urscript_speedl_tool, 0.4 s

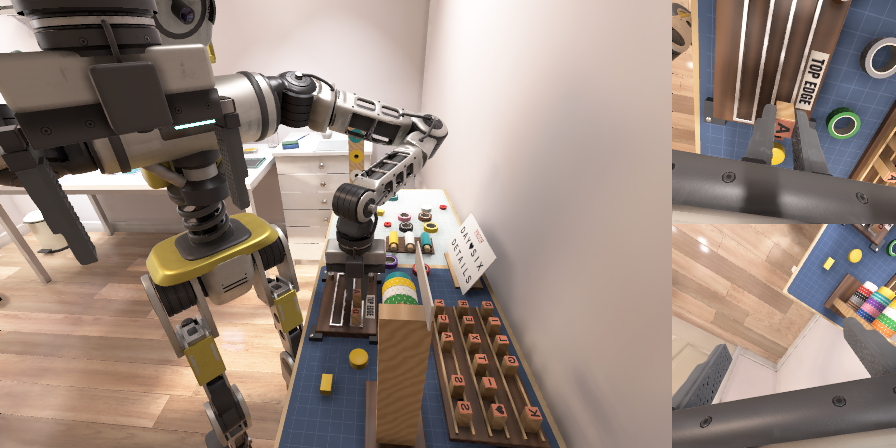R -144 116 222, 0 100 0, 78 0 63, 110. L 19 448 474, 0 100 0, 99 0 -11, 17. Base. Camera 526, -3 51 86, 100 5 0

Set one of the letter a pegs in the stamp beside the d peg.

speedl(in_tool([0.000, 0.000, 0.000, 0.00, 0.00, 0.00]), a=5) # right
rq_move(0) # right
speedl(in_tool([-0.005, -0.002, 0.023, 0.00, 0.00, 0.00]), a=5) # left
rq_move(255) # left
set_base([0.000, 0.000, 0.000])
